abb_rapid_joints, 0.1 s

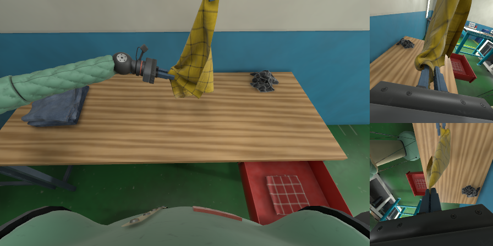R joints 109 31 -88 98 115 -113 -26, 707 -76 1424, -21 -19 -96, 97 10 -24, 2. L joints 67 53 -81 111 135 -33 -69, 716 61 1132, 4 -95 -32, -100 -4 0, 12. Torso joints 836. Base. Head 0 54. Camera 139 3 1584, 57 0 -82, 0 -100 0
T_ROB_R: MoveAbsJ [108.7,30.6,-87.9,98.3,115.4,-113.5,-25.6], vmax, fine, tool0;
T_ROB_R: g_MoveTo 1.8;
T_ROB_L: MoveAbsJ [66.8,53.3,-81.0,111.0,135.4,-32.9,-68.5], vmax, fine, tool0;
T_ROB_L: g_MoveTo 12.3;
Set_torso [836.1];
Set_base [0.0,0.0,0.0];
Set_head [0.0,54.4];

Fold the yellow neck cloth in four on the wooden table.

T_ROB_R: MoveAbsJ [111.5,29.9,-91.3,98.5,115.1,-112.9,-28.5], vmax, fine, tool0;
T_ROB_R: g_MoveTo 0.3;
T_ROB_L: MoveAbsJ [65.4,53.4,-79.7,110.9,136.7,-32.7,-70.2], vmax, fine, tool0;
T_ROB_L: g_MoveTo 18.5;
Set_head [0.0,54.2];
